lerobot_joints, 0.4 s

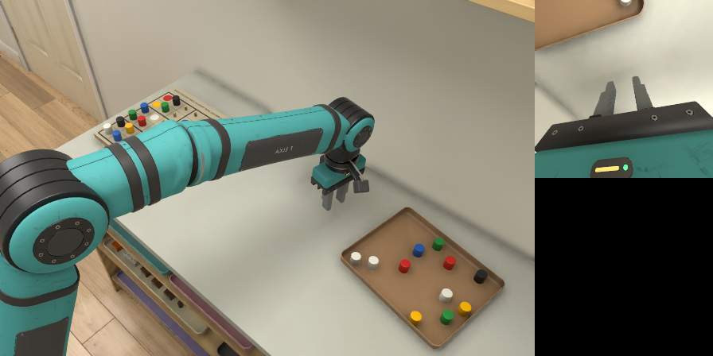R joints -11 18 92 0 70 -88, 806 153 81, 0 1 -100, -99 -15 0, 30. Camera 364 -394 886, 31 61 -73, 89 -45 0
{"j1.pos": -11.5, "j2.pos": 18.0, "j3.pos": 91.8, "j4.pos": 0.4, "j5.pos": 70.0, "j6.pos": -87.6, "grip.pos": 27}

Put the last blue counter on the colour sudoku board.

{"j1.pos": -3.9, "j2.pos": 23.8, "j3.pos": 83.4, "j4.pos": -0.2, "j5.pos": 72.6, "j6.pos": -96.5, "grip.pos": 27}
